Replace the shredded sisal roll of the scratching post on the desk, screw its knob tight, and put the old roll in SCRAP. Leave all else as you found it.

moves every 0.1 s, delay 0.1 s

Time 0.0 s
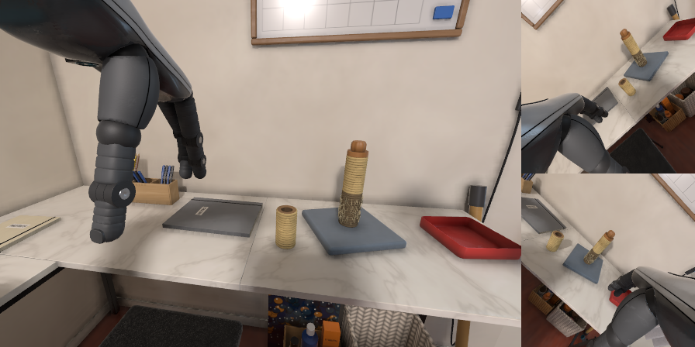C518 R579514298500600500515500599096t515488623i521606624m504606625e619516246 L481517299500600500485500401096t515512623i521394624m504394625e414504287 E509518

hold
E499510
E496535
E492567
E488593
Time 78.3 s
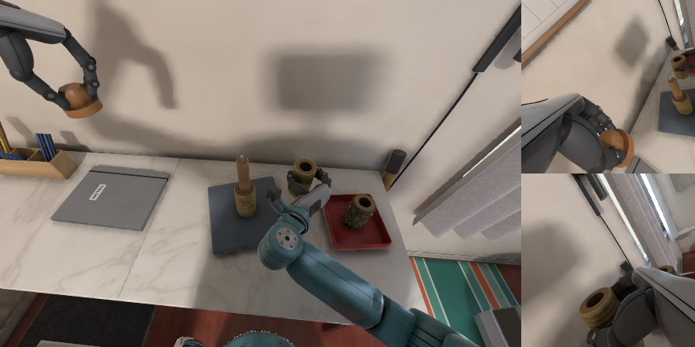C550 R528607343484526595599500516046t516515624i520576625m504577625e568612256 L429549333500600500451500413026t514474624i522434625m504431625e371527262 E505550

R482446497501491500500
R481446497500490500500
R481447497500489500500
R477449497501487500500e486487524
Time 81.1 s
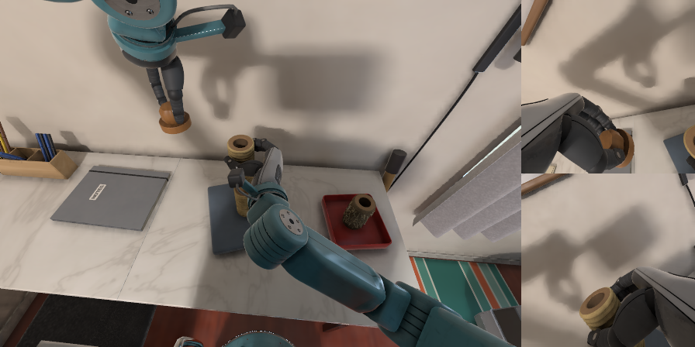C550 R491588338432529567570501571046t514515624i521576625m504577625e565609263 L466559336496600497557499418026t515474624i522434625m504431625e414497294 E505550

R501521499 L538510503500467501500
R500515499 L538511504501468501500
R500508500 L535513504501470501500
L531517503500474501500
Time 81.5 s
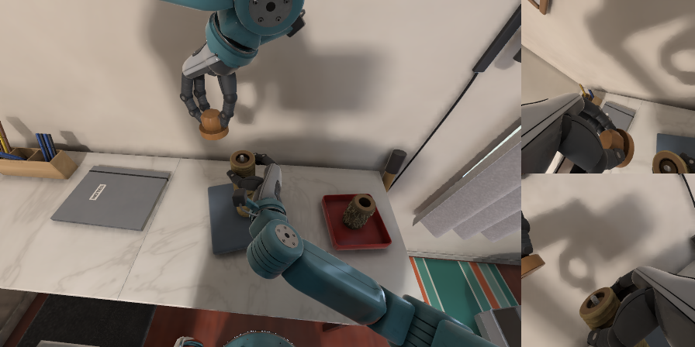C550 R491597338432528567570501571046t514515624i521576625m504577625e567610259 L482563338496600495589501454026t515474624i522434625m504431625e441500302 E505550

L521521502500482501500
L512525501500490500500
L504525501500495500500e506519508
L501523501e501518508
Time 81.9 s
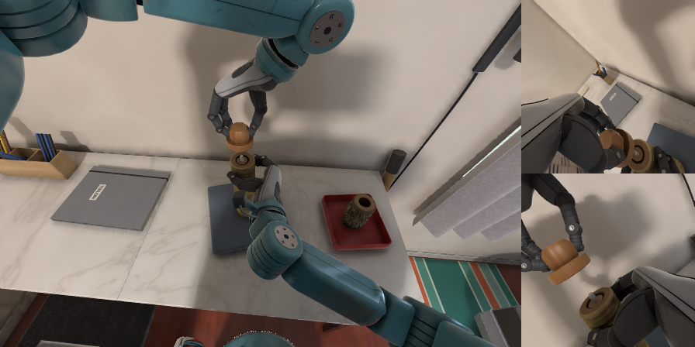C550 R491598338432529567570501571046t515515624i521576625m504577625e567611259 L492572338497600494598502481026t515474624i522434625m504431625e456509305 E505550

L500514500
hold
hold
Rt505540487m500484495
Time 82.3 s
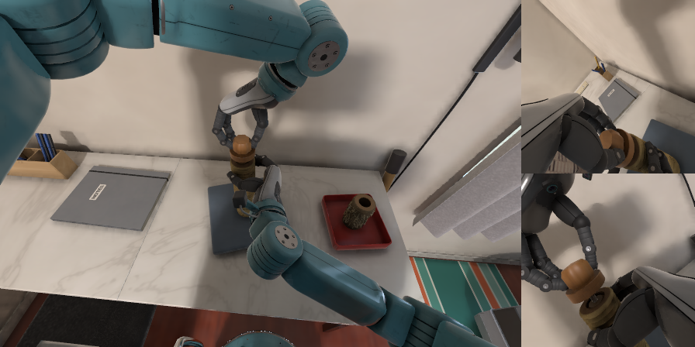C550 R491598338432529567570501571046t515515624i521576625m504577625e567611259 L492578338496600494599502483026t515474624i522434625m504431625e456513307 E505550

hold
L499502500502500499500
L497504500503500499500
L497506499
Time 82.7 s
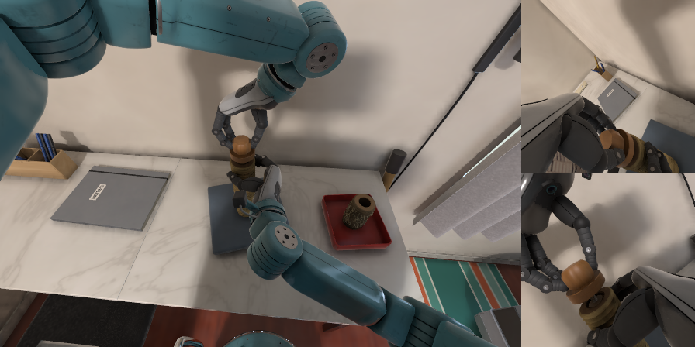C550 R491598338432529567570501571046t515515624i521576625m504577625e567611259 L492579339497600495599502483026t515474624i522434625m504431625e456513307 E505550

L499507500
L500507500
L500506500
L500504500
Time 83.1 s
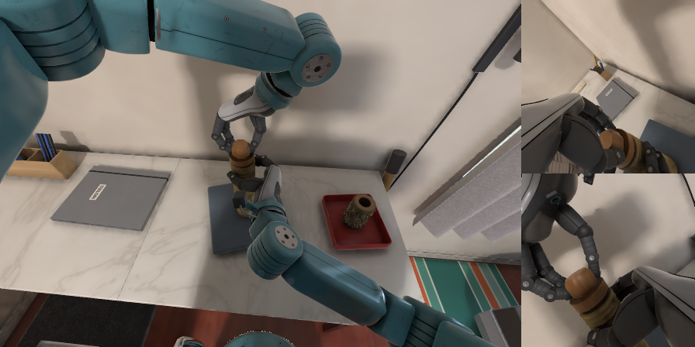C550 R491598338432529567570501571046t515515624i521576625m504577625e567610259 L491581338498600496599502483026t515474624i522434625m504431625e455514308 E505550

hold
Lt504471489i498515495
hold
L500502500500504501500t503474491i498514496m502513495
L501502499500524501500t502479493i499510497m502511496
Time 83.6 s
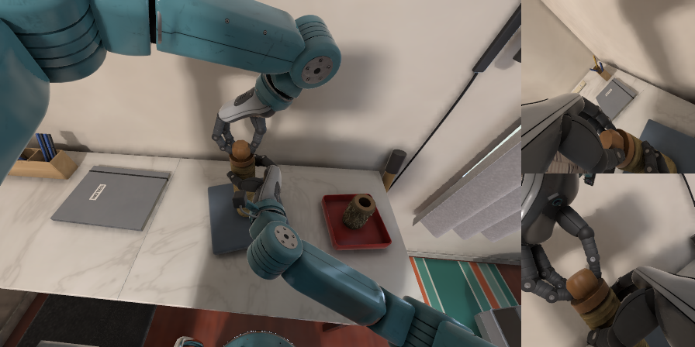C550 R491598338432529567570501571046t515515624i521576625m504577625e567611259 L491582339497600496599502483026t515474624i521434625m504431625e455515308 E505550

L502502498500545500500t501482495i499508498m501510497
L502502498500556500500t501485496i500507498m500509497e467482496
L501502498500559500500t500486496
L501502497500559500500i500506498e455488494
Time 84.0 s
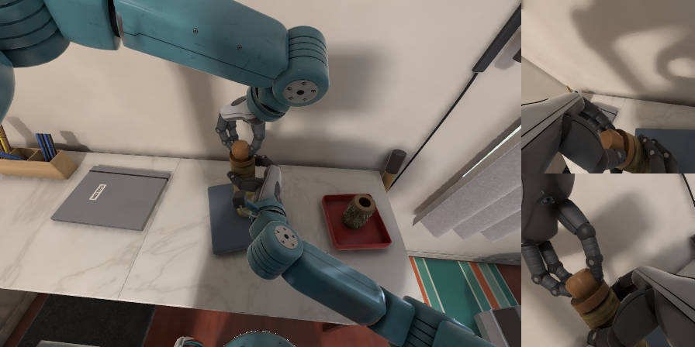C550 R491598338432529567570501571046t515515624i521576625m504577625e567611259 L492582338496600499576503435027t516474624i520434625m504431625e447510307 E505550

L500502497500559500500t499484496i499507499m501509497
L500502497500559500500t500478493i499510497m501511496
L499502497499559500500t500474491i499513496m501512495e443509490
L498503497499558501500m501512496
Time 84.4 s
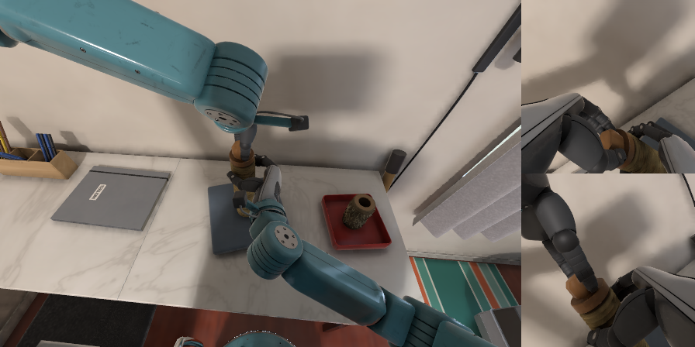C550 R491598338432529567570501571046t515515624i521576625m504577625e567611260 L492582337496600503500503400027t517475624i520434625m504432625e426508305 E505550

L497502497500556500500e457509486
L497502498500549499500
L497502499500540500500t500476492
L498502500500536500500t499478493i500512497m500512496
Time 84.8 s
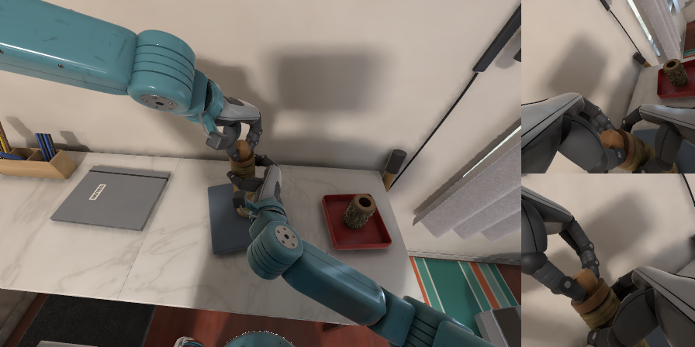C550 R491598338432529567570501571046t515515624i521576625m504577625e567610259 L492582336499600504429502430026t517474623i520434625m505431625e408511299 E505550

L498502500500535499500t499480494i500511497m500511496e485530504
Re500499500 L498502501500536499500t498481494i500509497e487547509
L498502501500537500500t498482495i500508498m501510496e495553512
L497502501500540500500t498483495e505550513
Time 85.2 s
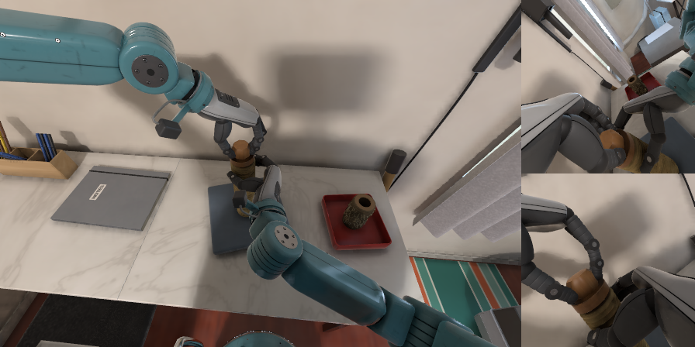C550 R491598338432529567570501571046t515515624i521576625m504577625e567610260 L491582336501600505403503474026t517474623i521434625m504432625e402523301 E505550

L497503502499547500500t498482495
L497503502499553500500t498481495i499509498
L498502503500557500500t498479494i499511497m500511496
L498503503500559500500t499477493i499512496m500512496
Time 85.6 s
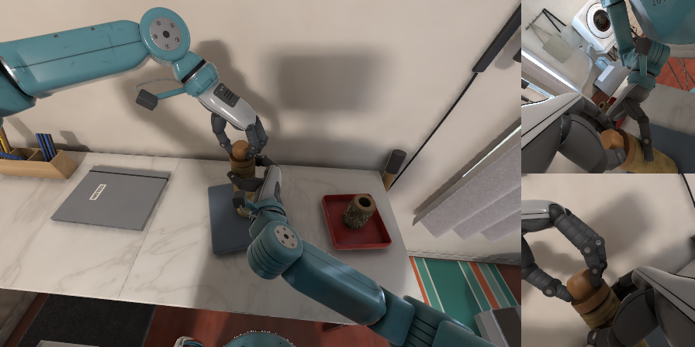C550 R491598338432529567570501571046t515515624i521576625m504577625e567610260 L490582336504600502408502539027t516474623i521434625m505431625e410538307 E505550

L499503503500559500500t499478493e561497516
L500503504500557500500i499511497
L501502503500551501500t498479493e557492505
L501502502500545501500e547485500
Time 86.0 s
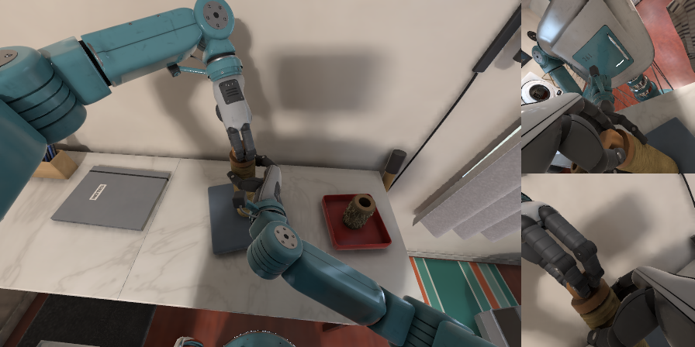C550 R491598338432529567570501571046t515515624i521576625m504577625e567610260 L490582337505600499468503595026t516474623i521434625m505431625e433539314 E505550

L503502502501535502500t499488497i500506498m500507498e538480497
L505501500503519503500t500499500i500501500m500501500
L506500499503507503500t500501500i500499500m500499500
L505500499502502502500t499501500i500499500m500498500
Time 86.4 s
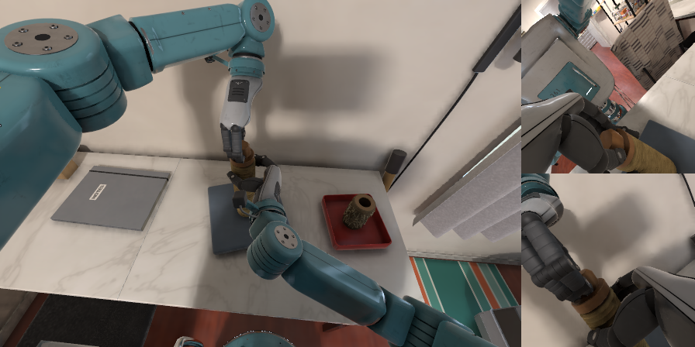C550 R491598338432529567570501571046t515515624i521576625m504577625e567610260 L490582337501600498516502599028t517475624i521433625m504431625e448533314 E505550

Lt498501500i500498500m500497500
Lt499502500i500498500m500497500
Lt498506500i500493500m500494500
Lt498507500i500492500
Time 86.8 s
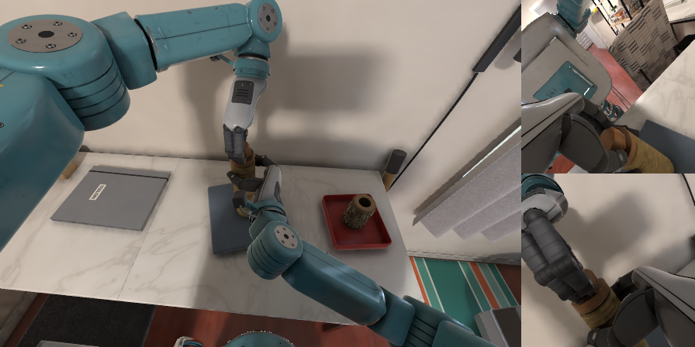C550 R491598338432529567570501571046t515515624i521576625m504577625e567610259 L491582337500600500518500598034t517478624i521430625m504428625e449532313 E505550

hold
L500500500500498500500t499502500i500498500
L500500500500480500500
L500501500500457500500e464497501
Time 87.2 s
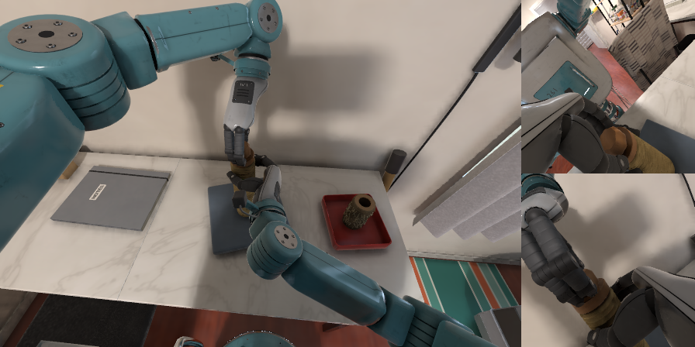C550 R491598338432529567570501571046t515515624i521576625m504577625e567610259 L491582337500600500517500599046t515484624i521422625m504423625e449532313 E505550

L499501501500443500500
L499499500500438500500
L499499500500438499500e436492488
L499499500500438499500
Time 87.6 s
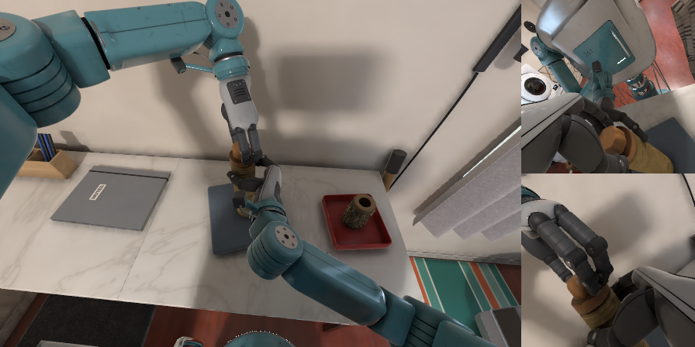C550 R491598338432529567570501571046t515515624i521576625m504577625e567610259 L491582337499600500446499584046t515484624i521423625m504423625e430531313 E505550

L500499500500439499500e449481479
L500499500500441499500
L500499500500448498500e475466478
L500499499501457498500
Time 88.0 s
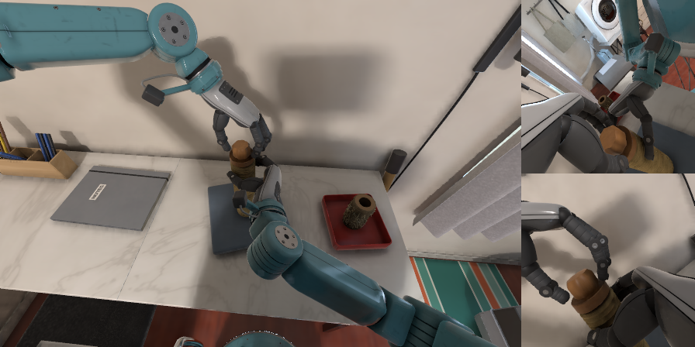C550 R491598338432529567570501571046t515515624i521576625m504577625e567610259 L491582337498600500401498512046t515484624i521423625m504423625e409523305 E505550

L500499499501462499500
L501500499500466500500
L501500500500471500500e533448482
L500500500500476499500
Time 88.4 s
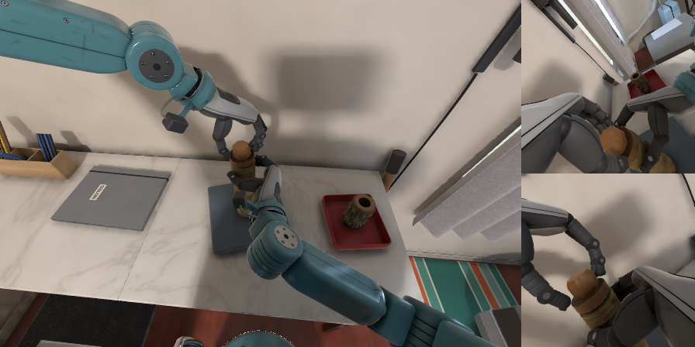C550 R491598338432529567570501571046t515515624i521576625m504577625e567610259 L491582337499600500411500455046t515484624i521423625m504423625e411505298 E505550

L499499500500477499500e539461482
L499499499499477500500e526478489
L500500499499476501500e508497500
L501501501500465500500e495515512
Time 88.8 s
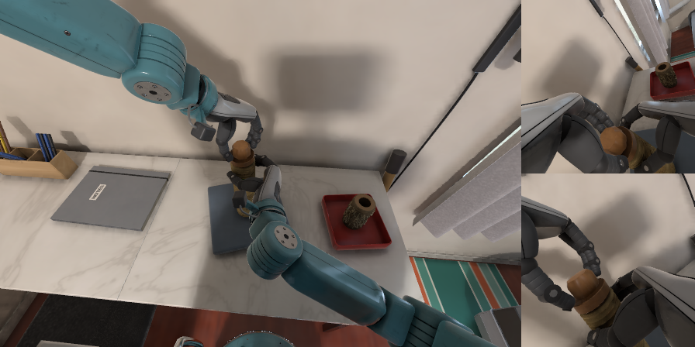C550 R491598338432529567570501571046t515515624i521576625m504577625e567610260 L491582337500600500431500428046t515484624i521423625m504423625e425489291 E505550

L501500502501452500500e498524521
L501499501501444500500e520516519
L501499500501440500500
L501500500501439500500e541516518
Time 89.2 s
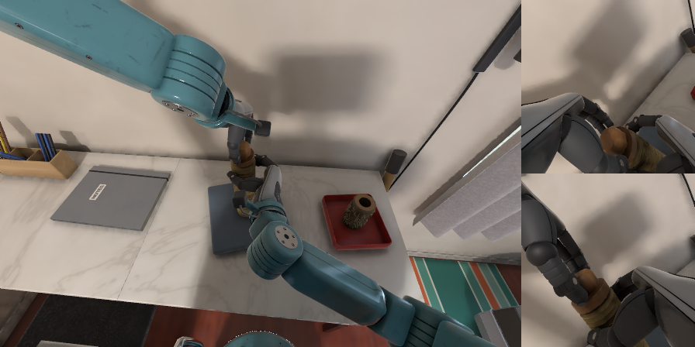C550 R491598338432529567570501571046t515515624i521576625m504577625e567610259 L491582337500600499488499401046t515484624i521423625m504423625e427496297 E505550

L500500500500439500500t500499500i500501500e534532524
L499501499499438500500t500497500
L501501498499439500500t501489499i500506499m500503500
L502501498499448501500t500497500i500503500
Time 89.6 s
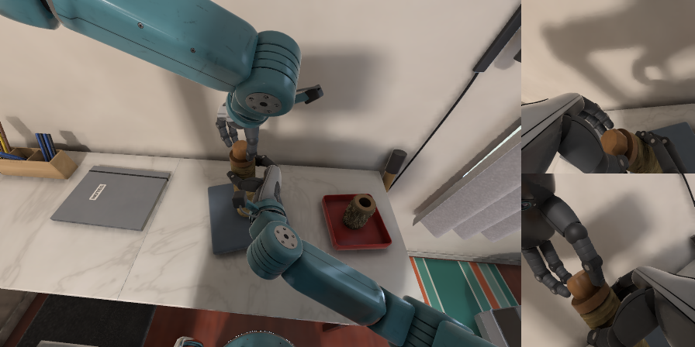C550 R491598338432529567570501571046t515515624i521576625m504577625e567610259 L491582337501600500570500429044t515483624i521423625m504423625e443504304 E505550

L501501498499461501500t500494500i500507500m500508500
L500501499500476500500t500503501i500510501m500511501
Lt500501500i500506500m500505500
L500500500500515500500t501488497i500505498m500500499
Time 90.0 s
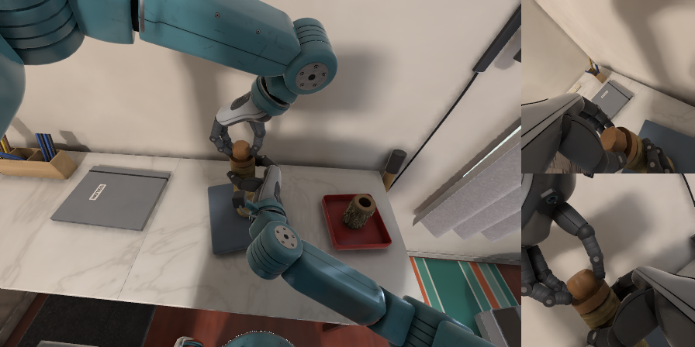C550 R491598338432529567570501571046t515515624i521576625m504577625e567610259 L491582337500600500598500480033t515478624i521430626m504431625e453510306 E505550

L501500500500540500500t503472492i499512495m500502497e480486496
L500500500500554500500t504462485i499519492m500507496
L499500500500558500500t503465487i499521493m500509497e460486495
L499499501500559500500t503463486i499524492m500511497
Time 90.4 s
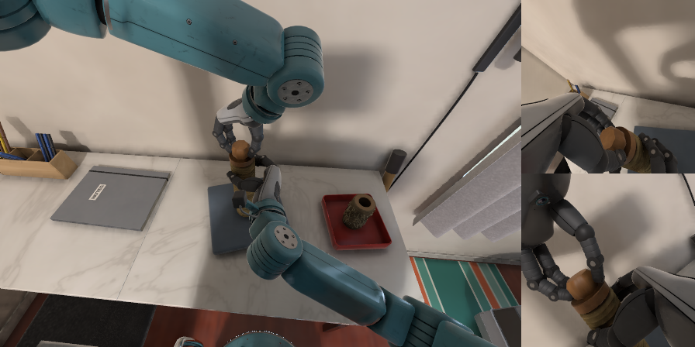C550 R491598338432529567570501571046t515515624i521576625m504577625e567610260 L491582337500600500579500439029t516475623i521431625m504431624e446506305 E505550

L499499501500559500500e448495493
L499500501500559500500t502465486i500523492m501510497
L499500501500559500500t502468488i500521493m501508497
L499500501500555500500t501472491i500518495m501507498e451513490
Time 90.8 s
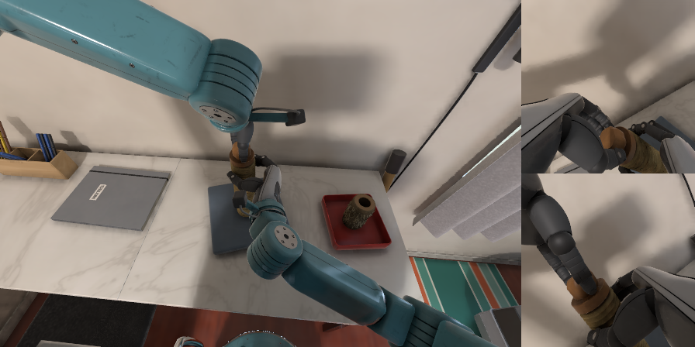C550 R491598338432529567570501571046t515515624i521576625m504577625e567610260 L491582337500600500506500400028t516475624i520431625m503432624e426505303 E505550

L500500501500549500500t500476492i499515495m501505498
L500500501500545500500t499479494i499514497e474506491
L500500501500541499500t499480495i499513497m500504499
L500500501500538499500t500481495
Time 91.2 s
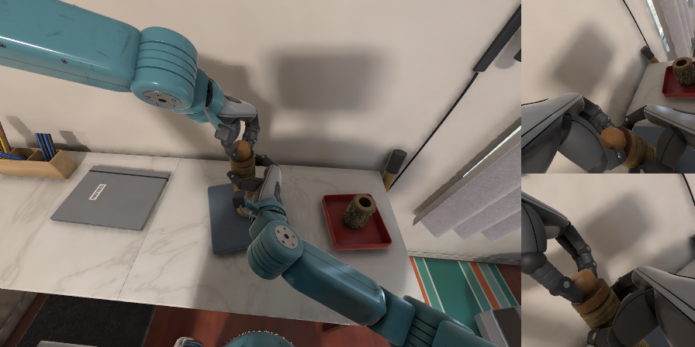C550 R491598338432529567570501571046t515515624i521575625m504577625e567610259 L491582337499600500437499422029t516475624i521431625m504432624e410509299 E505550

L500500501500536499500t500480494e485535507
Re500500499 L501500502500538499500e487552512
L501500502500541500500e497558515
L500501501500545500500e510550516
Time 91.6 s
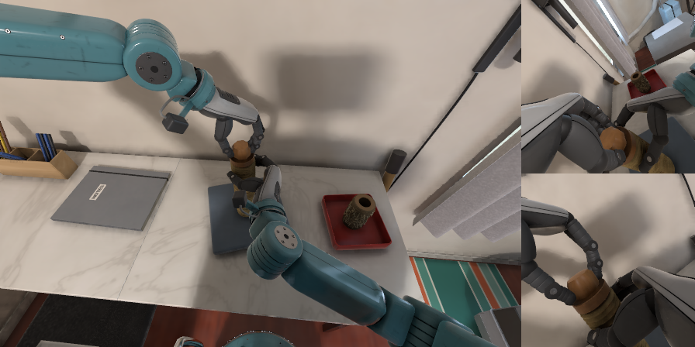C550 R491598338432529567570501571046t515515624i521576625m504577625e567611259 L491582337499600500406499466029t515476624i521431625m504432625e404522301 E505550

L500501501499551500500t500478493i500514496m501505498
L500501501499556500500
L501501501499558500500
L501501500500559500500t501477493i499515495e555503517
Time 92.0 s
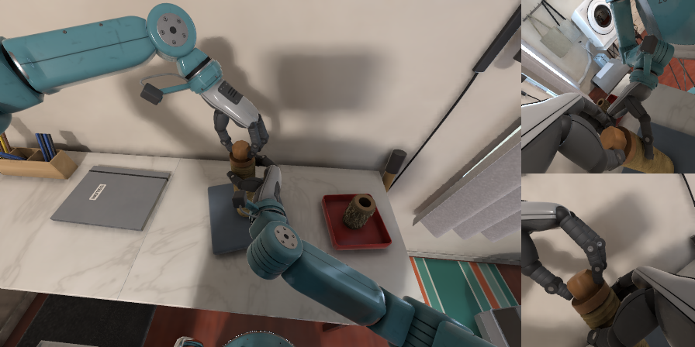C550 R491598338432529567570501571046t515515624i521576625m504577625e567611259 L491582337499600500407499537028t515475624i521431625m504432625e412538308 E505550

L501501500500559500500i499516495m500506498e558494512
L501500500500558500500t502476492
L501500499499556500500i499517495e556493503
L501500499500552501500t501479494i499515496e549485499
